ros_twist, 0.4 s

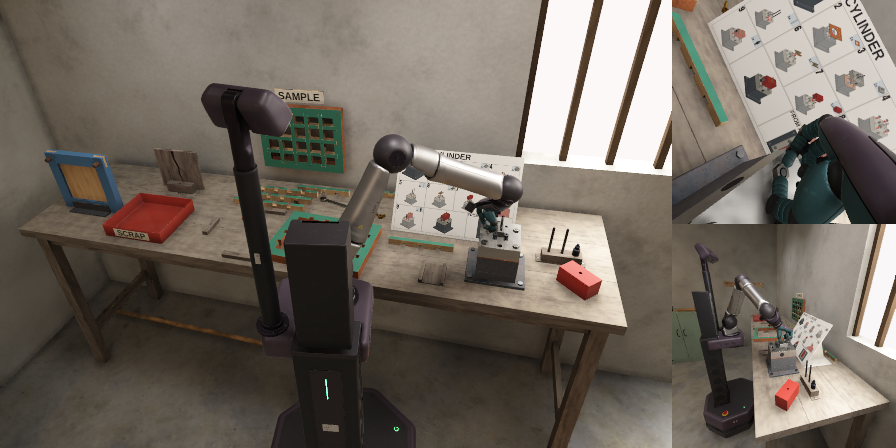R 350 -455 135, 6 -16 -98, 94 34 0, 4, tips 19 32 106, 18 60 109, 6 43 67, -10 40 60, -21 40 54. Base. Camera -972 -184 1055, 81 13 -57, 12 -99 -5

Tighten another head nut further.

twist: {linear: {x: -0.001, y: 0.001, z: 0.000}, angular: {x: 0.00, y: 0.00, z: -0.24}}
gripper: {position: 0.000}
thumb: {thumb_x: 0.002, thumb_y: 0.016, thumb_z: -0.015}
index: {index_x: 0.004, index_y: -0.012, index_z: -0.017}
middle: {middle_x: 0.000, middle_y: 0.003, middle_z: -0.007}
ring: {ring_x: 0.000, ring_y: 0.002, ring_z: -0.002}
little: {little_x: -0.002, little_y: 0.002, little_z: -0.007}
cmd_vel: {linear: {x: 0.000, y: 0.000}, angular: {z: 0.000}}
